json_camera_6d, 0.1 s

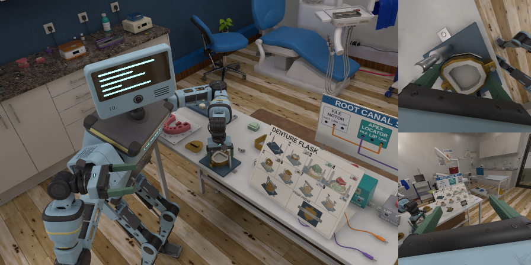R -211 142 996, 99 -9 8, 12 48 -87, 110. L 108 129 1605, 10 80 59, -99 9 4, 99. Base. Camera 1969, -9 -79 -61
{"right": {"position": [-0.211, 0.142, 0.996], "rotation": [-0.040, -0.871, -0.489, 0.118, 0.482, -0.868], "gripper": 0.110}, "left": {"position": [0.108, 0.129, 1.605], "rotation": [0.022, 0.593, -0.805, -0.995, 0.095, 0.042], "gripper": 0.099}, "base": [0.000, 0.000, 0.000]}

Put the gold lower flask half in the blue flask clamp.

{"right": {"position": [-0.211, 0.142, 0.996], "rotation": [-0.041, -0.871, -0.489, 0.118, 0.482, -0.868], "gripper": 0.110}, "left": {"position": [0.108, 0.132, 1.607], "rotation": [0.022, 0.594, -0.804, -0.995, 0.095, 0.043], "gripper": 0.089}, "base": [0.000, 0.000, 0.000]}
